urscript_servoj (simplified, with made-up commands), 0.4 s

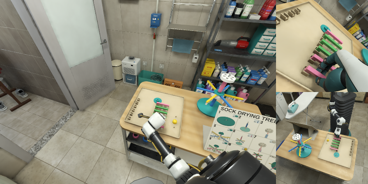R joints 1 14 87 -17 -65 57, 423 -397 43, 0 0 -100, 64 -77 0, 6, tips 15 36 124, 24 58 126, 7 58 125, -10 40 61, -21 39 55. Torso joints 440. Base. Head -30 42. Camera 64 -47 790, 64 -37 -67, -50 -87 0
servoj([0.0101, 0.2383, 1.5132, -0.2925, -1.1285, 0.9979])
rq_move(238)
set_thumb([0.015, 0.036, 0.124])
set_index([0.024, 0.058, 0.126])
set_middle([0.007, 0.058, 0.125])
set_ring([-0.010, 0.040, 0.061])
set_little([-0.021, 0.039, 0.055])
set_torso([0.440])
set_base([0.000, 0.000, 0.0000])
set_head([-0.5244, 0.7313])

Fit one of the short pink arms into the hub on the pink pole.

servoj([0.0091, 0.2464, 1.5510, -0.2782, -1.1631, 0.9846])
rq_move(255)
set_thumb([0.018, 0.061, 0.113])
set_index([0.020, 0.041, 0.119])
set_middle([0.005, 0.046, 0.119])
set_ring([-0.010, 0.041, 0.057])
set_little([-0.021, 0.040, 0.053])
